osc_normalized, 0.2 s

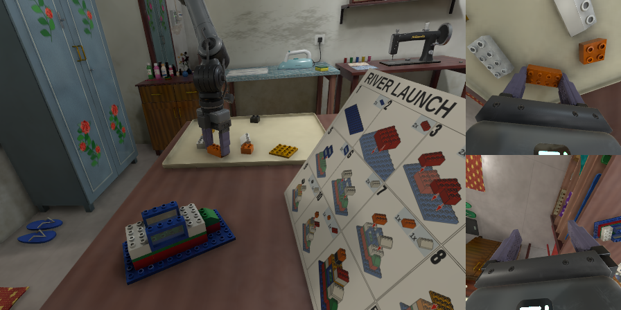R 280 -146 212, 0 0 -100, 0 100 0, 94. L 116 350 24, 0 0 -100, 91 42 0, 62. Base. Camera 809 172 351, -85 28 -45, 35 93 -9

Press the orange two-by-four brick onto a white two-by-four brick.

[0.000, 0.000, 0.000, 0.000, 0.000, 0.000, -1.00, 0.000, 0.000, 0.015, 0.000, 0.000, 0.000, -0.09, 0.000, 0.000, 0.000]
